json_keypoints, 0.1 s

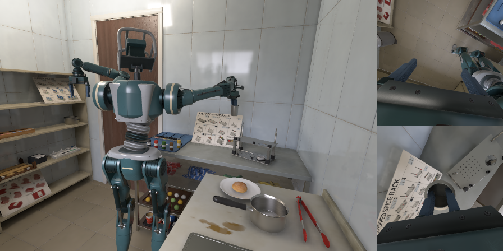R 512 -599 359, 12 -23 -97, -87 -49 0, 27. L 154 472 425, 0 0 -100, 0 -100 0, 110. Base. Camera -1005 -458 519, 97 14 -22, 15 -99 3
{"right": {"points": [496.6, -571.8, 474.4, 532.3, -587.5, 358.5, 490.8, -610.6, 358.6]}, "left": {"points": [154.3, 472.0, 545.2, 154.3, 406.9, 425.2, 154.3, 536.9, 425.2]}, "base": [0.0, 0.0, 0.000]}

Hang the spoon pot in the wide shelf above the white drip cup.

{"right": {"points": [461.1, -603.5, 465.8, 500.4, -615.8, 349.7, 452.7, -643.9, 349.7]}, "left": {"points": [154.1, 471.9, 545.2, 154.2, 407.0, 425.2, 154.2, 537.0, 425.2]}}
